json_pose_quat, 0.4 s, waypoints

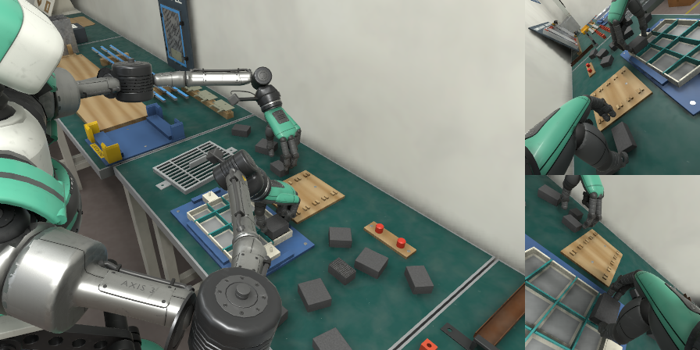R 509 -32 53, 2 0 -100, 97 26 2, 45, tips 15 16 125, 24 75 125, 6 75 126, -10 43 56, -22 42 51. L 632 201 46, 0 -2 -100, -19 98 -1, 63, tips 15 -8 125, 23 -86 125, 7 -86 126, -10 -40 66, -22 -39 59. Base. Camera 215 -658 670, 32 75 -58, 92 -40 -2
{"right": {"position": [0.509, -0.032, 0.053], "rotation": [0.005, 0.608, 0.794, 0.007], "gripper": 0.045, "thumb": [0.015, 0.016, 0.125], "index": [0.024, 0.075, 0.125], "middle": [0.006, 0.075, 0.126], "ring": [-0.010, 0.043, 0.056], "little": [-0.022, 0.042, 0.051]}, "left": {"position": [0.632, 0.201, 0.046], "rotation": [0.003, 0.096, -0.995, 0.008], "gripper": 0.063, "thumb": [0.015, -0.008, 0.125], "index": [0.023, -0.086, 0.125], "middle": [0.007, -0.086, 0.126], "ring": [-0.010, -0.040, 0.066], "little": [-0.022, -0.039, 0.059]}, "base": [0.000, 0.000, 0.000]}

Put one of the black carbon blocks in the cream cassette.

{"right": {"position": [0.509, -0.032, 0.046], "gripper": 0.030, "thumb": [0.016, 0.027, 0.122], "index": [0.023, 0.069, 0.124], "middle": [0.006, 0.069, 0.124], "ring": [-0.011, 0.043, 0.055]}, "left": {"position": [0.632, 0.201, 0.037], "ring": [-0.010, -0.041, 0.065]}}
